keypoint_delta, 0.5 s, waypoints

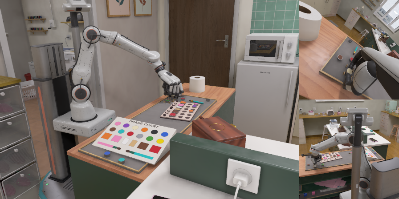R 136 521 1535, 0 100 0, 83 0 -56, 8, tips 25 44 154, 25 86 156, 9 62 95, -14 58 85, -30 58 76. Base. Camera 535, -1 33 95, 100 4 0

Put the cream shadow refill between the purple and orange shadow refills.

R528478428507500495493500504t501507498i501494497m500501494r499502496l500502496 B500500500
